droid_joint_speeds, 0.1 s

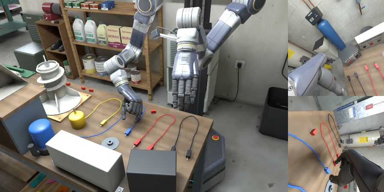R joints 101 24 -95 104 58 -64 -95, 458 -236 58, 56 -12 -82, 22 98 0, 24, tips 15 20 125, 15 74 125, 6 43 75, -10 40 66, -22 39 60. L joints -51 52 26 88 -37 -98 10, 531 -27 251, 0 0 -100, -100 0 0, 96, tips 15 12 123, 21 -106 124, 4 -106 125, -13 -107 122, -28 -104 102. Torso joints 595. Base. Camera 1137 28 675, -79 -23 -57, -23 97 -7

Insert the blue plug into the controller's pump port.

[-0.24, -0.08, 0.12, -0.44, 0.00, 0.29, -0.21, 0.83, 0.000, 0.000, 0.000, 0.000, 0.000, 0.000, 0.000, 0.000, 0.000, 0.000, 0.000, 0.000, 0.000, 0.000, 0.000, 0.00, 0.00, 0.00, 0.01, 0.00, 0.00, 0.00, 0.00, 0.000, 0.000, 0.000, 0.000, 0.000, 0.000, 0.000, 0.000, 0.000, 0.000, 0.000, 0.000, 0.000, 0.000, 0.000, 0.000, 0.000, 0.000, 0.00]
